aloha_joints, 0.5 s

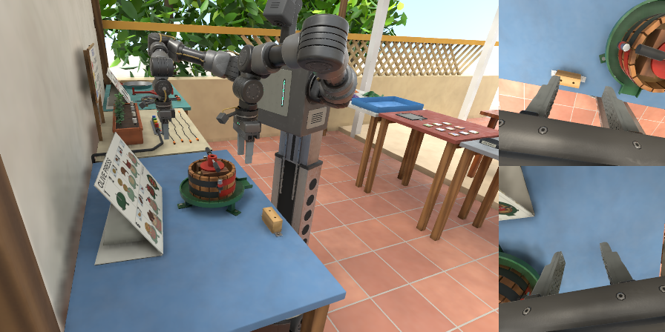R joints 113 55 -120 131 -74 2 3, 399 -355 1021, 1 0 -100, -35 -94 0, 50. L joints 116 25 -104 133 -72 16 -4, 393 161 1100, 0 0 -100, -36 -93 0, 60. Torso joints 807. Base. Camera 978 794 1471, -63 -65 -43, -74 68 5
[2.030, 0.438, -1.811, 2.323, -1.255, 0.272, -0.062, 0.54, 1.970, 0.969, -2.089, 2.287, -1.283, 0.041, 0.053, 0.46, 0.807, 0.000, 0.000, 0.000]

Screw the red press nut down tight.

done
